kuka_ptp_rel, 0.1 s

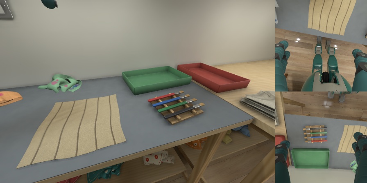R joints 91 85 -48 118 116 -108 -30, 335 -278 375, 1 0 -100, 0 100 0, 126, tips 0 -75 146, 12 74 147, -12 74 147. L joints 101 45 -62 95 -78 103 -16, 430 67 327, 0 0 -100, 0 -100 0, 126, tips 0 75 145, 12 -74 147, -12 -74 147. Torso joints 486. Base. Head -25 30. Camera 186 -37 288, 79 -37 -50, -42 -91 0

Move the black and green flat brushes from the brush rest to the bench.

R: PTP_REL {A1 0.11, A2 0.35, A3 0.21, A4 0.57, A5 0.34, A6 0.07, A7 0.34}
L: PTP_REL {A1 0.06, A2 0.28, A3 0.15, A4 0.76, A5 0.16, A6 0.00, A7 0.54}
SET_base({forward 19.7, left -2.1, turn_left -1.65})
